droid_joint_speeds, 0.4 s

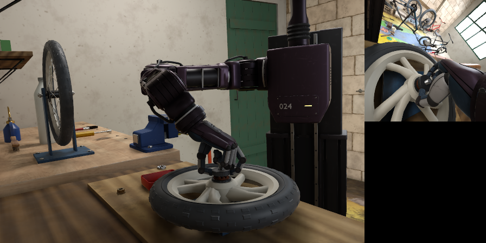R joints 91 38 -97 80 128 -71 -75, 503 -93 91, 0 0 -100, -31 95 0, 18, tips 14 18 91, 14 60 91, 5 38 53, -8 35 47, -18 35 43. Torso joints 636. Base. Camera 1036 119 278, -87 -48 -12, -48 88 -6

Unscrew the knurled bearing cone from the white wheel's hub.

[0.34, -0.37, -0.68, -0.42, 0.60, -0.33, -1.05, 0.96, 0.000, 0.000, 0.000, 0.000, 0.000, 0.000, 0.000, 0.000, 0.000, 0.000, 0.000, 0.000, 0.000, 0.000, 0.000, -0.001, 0.000, 0.000, 0.000]
